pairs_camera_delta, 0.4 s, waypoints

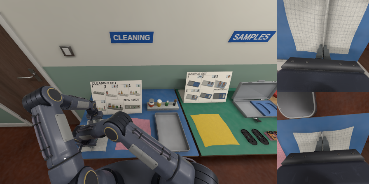R -326 385 728, 0 70 71, -100 3 -3, 3. L -335 247 863, 0 70 71, -100 3 -3, 2. Base. Camera 804, 0 -70 -71

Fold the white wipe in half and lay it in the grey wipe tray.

R: position x=+0 y=-8 z=-8 rotation rx=+0.1 ry=+0.0 rz=+0.0 grip=+3 | L: position x=+0 y=-8 z=-8 grip=-2 | base forward=+0 left=+0 turn_left=+0.0
